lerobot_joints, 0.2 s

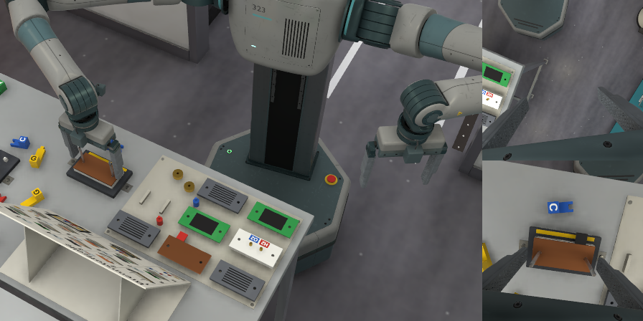R joints 95 65 -100 118 -91 84 -117, 513 -364 907, 0 0 -100, 17 99 0, 128. L joints 130 66 -110 124 112 -95 78, 449 360 1092, 0 0 -100, -39 92 0, 128. Torso joints 676. Base. Camera 1326 264 2279, -56 -17 -81, -31 95 2
{"right_j1.pos": 94.8, "right_j2.pos": 64.6, "right_j3.pos": -99.9, "right_j4.pos": 118.1, "right_j5.pos": -91.2, "right_j6.pos": 83.9, "right_j7.pos": -116.9, "right_grip.pos": 100, "left_j1.pos": 129.5, "left_j2.pos": 66.3, "left_j3.pos": -110.2, "left_j4.pos": 123.9, "left_j5.pos": 111.6, "left_j6.pos": -95.1, "left_j7.pos": 78.5, "left_grip.pos": 100, "t1.pos": 675.7, "forward.pos": 0.0, "left.pos": 0.0, "turn_left.pos": 0.0}

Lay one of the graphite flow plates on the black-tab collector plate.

{"right_j1.pos": 100.2, "right_j2.pos": 62.6, "right_j3.pos": -98.0, "right_j4.pos": 117.0, "right_j5.pos": -85.7, "right_j6.pos": 88.7, "right_j7.pos": -116.4, "right_grip.pos": 100, "left_j1.pos": 129.4, "left_j2.pos": 66.3, "left_j3.pos": -110.3, "left_j4.pos": 124.0, "left_j5.pos": 111.4, "left_j6.pos": -94.9, "left_j7.pos": 78.5, "left_grip.pos": 100, "t1.pos": 677.1, "forward.pos": 0.0, "left.pos": 0.0, "turn_left.pos": 0.0}
